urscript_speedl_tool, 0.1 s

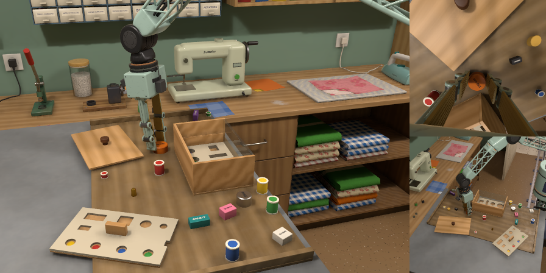R -166 574 1165, 9 99 -4, 41 0 91, 49. Camera 622, 0 44 90, 100 0 0

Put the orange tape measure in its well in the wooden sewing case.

speedl(in_tool([-0.011, 0.000, -0.104, 0.00, 0.00, 0.00]), a=5)
rq_move(187)
